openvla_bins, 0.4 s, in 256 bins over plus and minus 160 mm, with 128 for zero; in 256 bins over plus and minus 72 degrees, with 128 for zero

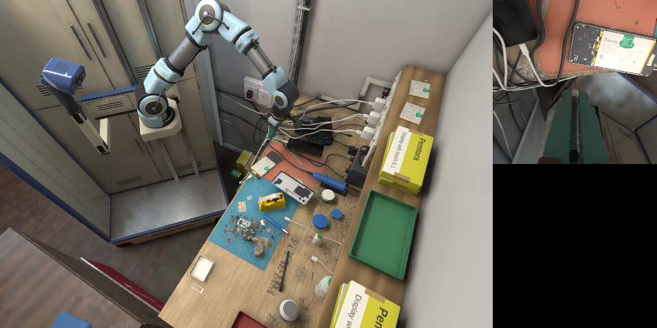R 106 -120 1122, -13 47 87, -66 62 -43, 7. Camera 970, -3 -58 -82

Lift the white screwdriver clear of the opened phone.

121 117 114 128 128 128 0
